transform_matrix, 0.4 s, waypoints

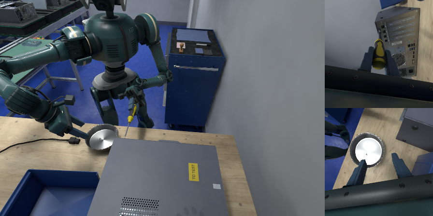R 436 -376 1082, 9 50 -86, 98 -18 0, 57. L 438 -158 1052, 76 -65 4, 34 35 -87, 24. Camera 927 -429 1576, -54 50 -68, 65 76 4
right matrix: 0.154 0.984 0.094 0.436 0.847 -0.181 0.500 -0.376 0.509 0.003 -0.861 1.082; gripper: 0.057
left matrix: -0.553 0.341 0.760 0.438 -0.677 0.347 -0.649 -0.158 -0.485 -0.874 0.039 1.052; gripper: 0.024

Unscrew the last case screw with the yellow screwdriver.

right matrix: 0.164 0.982 0.098 0.436 0.847 -0.191 0.497 -0.376 0.506 0.002 -0.862 1.083
left matrix: -0.036 0.694 0.719 0.438 -0.153 0.708 -0.690 -0.157 -0.988 -0.135 0.080 1.053; gripper: 0.000
